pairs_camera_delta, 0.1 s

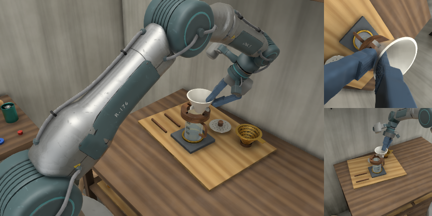R 170 -24 982, -49 59 64, -78 -62 -2, 5. Base. Camera 757, 2 -83 -56

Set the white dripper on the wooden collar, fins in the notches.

position x=-7 y=-8 z=+38 rotation rx=+0.5 ry=+0.1 rz=+0.3 grip=-5 | base forward=+0 left=+0 turn_left=+0.0
